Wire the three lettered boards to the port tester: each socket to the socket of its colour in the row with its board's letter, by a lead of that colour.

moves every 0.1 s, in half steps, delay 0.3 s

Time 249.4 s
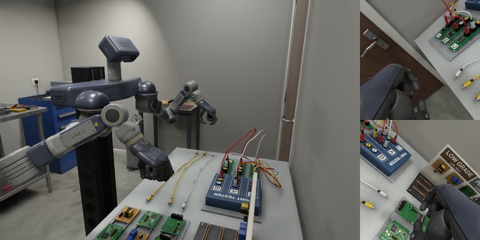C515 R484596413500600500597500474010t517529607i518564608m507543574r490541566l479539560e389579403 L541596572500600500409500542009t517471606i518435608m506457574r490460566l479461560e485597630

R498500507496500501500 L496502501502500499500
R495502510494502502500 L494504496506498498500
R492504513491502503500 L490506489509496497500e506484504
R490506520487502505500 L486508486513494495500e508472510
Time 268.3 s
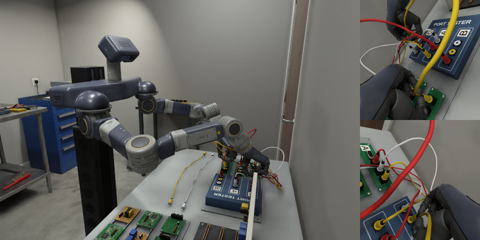C515 R571612451500600500598500518000t517536607i519554609m507543574r490540566l478539559e473574417 L553616492500600500435500576000t518464607i519446608m506456574r490460567l479461560e527580589

R497540499m500500497r500500497l500500498 L500538500m500500497r500500497
R497550497t501505499m500500497r500500497l500500498 L501548502m500500497r500500497l501500498
R499554496m500500497r500500497l500500498 L501550502m500500497r500500497l500500498
hold
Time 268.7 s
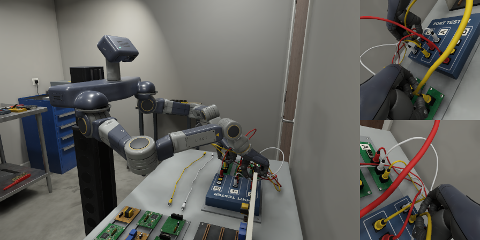C515 R571614451502600500598498518000t517535605i519554606m507544571r490540563l479540557e473576418 L553617492501600499435502576000t517465605i519445606m506456572r490460564l479461557e526581589

Rm500500497r500500497l500501498 Li500506501m500500497r500500497l500499498
hold
Rm500500497l500501498 Lm500500497r500499497l500499498
Rm500500497r499501498l500501498
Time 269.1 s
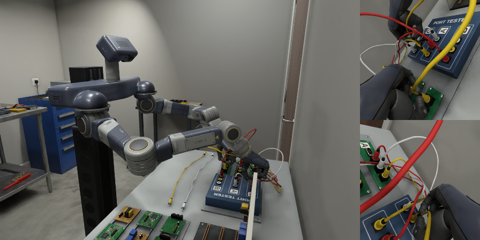C515 R572615450503600500598497518000t517536604i519555605m507544568r491540560l479540554e473577418 L553619492502600498435503576000t517464603i520444605m506456568r490460561l479461555e526582589

Lm500499497r500499498l500499498
hold
R496532499m500500499r500502499 L498530501
R496516499 L498514501r499499499
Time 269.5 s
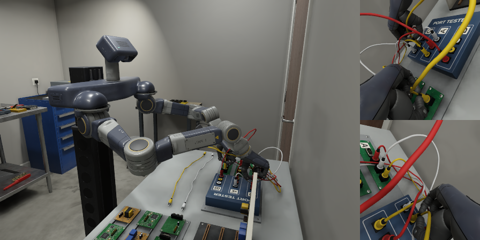C515 R572615450503600500598497518000t517536604i519555605m507545564r490540557l478541552e473577418 L553619491502600498435503576000t517464603i519444605m506456565r490459558l478459553e526583589

R496500499e499488496 L498496501
R494484500 L497482503
R494478500 L495478504
L494480502t501495498r500499499
